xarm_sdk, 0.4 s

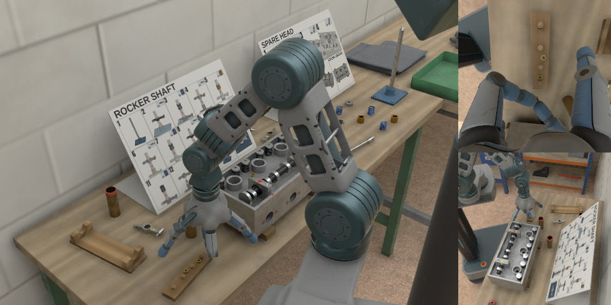R 317 -262 49, 1 0 -100, 40 -91 0, 2, tips 0 -10 128, 107 0 152, 0 11 128, -108 0 150. Base. Camera 72 556 908, 19 -80 -57, -98 -22 -1
arm.set_servo_cartesian([316.5, -261.9, 49.3, -180.0, -0.5, 23.8])
arm.set_gripper_position(9)
arm.move_thumb(0.0, -9.9, 127.7)
arm.move_index(106.6, 0.0, 151.5)
arm.move_middle(0.0, 10.8, 128.0)
arm.move_ring(-108.1, 0.0, 150.4)
base.move(0.0, 0.0, 0.0)

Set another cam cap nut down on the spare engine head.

arm.set_servo_cartesian([247.8, -248.8, 120.1, -179.7, -0.4, 26.2])
arm.set_gripper_position(0)
arm.move_thumb(0.0, -8.1, 125.5)
arm.move_index(105.5, 0.0, 152.5)
arm.move_middle(0.0, 6.6, 124.7)
arm.move_ring(-106.1, 0.0, 150.9)
